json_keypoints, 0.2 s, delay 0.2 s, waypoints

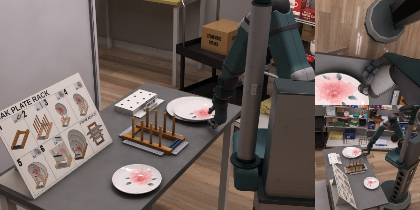R 429 270 59, 71 43 -55, -51 -22 -83, 20, tips 15 29 124, 24 65 126, 6 64 125. Base. Camera -1222 312 939, 89 10 -45, 11 -99 0
{"arm": {"points": [343.2, 217.5, 124.9, 439.0, 274.1, 75.6, 418.6, 265.1, 42.1], "thumb": [14.9, 29.2, 123.9], "index": [24.1, 64.7, 125.5], "middle": [6.3, 64.1, 125.2]}, "base": [0.0, 0.0, 0.000]}

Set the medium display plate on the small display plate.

{"arm": {"points": [350.1, 215.9, 116.7, 446.3, 272.2, 67.9, 425.8, 263.3, 34.0], "thumb": [14.8, 28.8, 123.9], "index": [23.3, 65.2, 125.5], "middle": [6.3, 65.4, 125.4]}, "base": [0.2, 0.0, 0.000]}
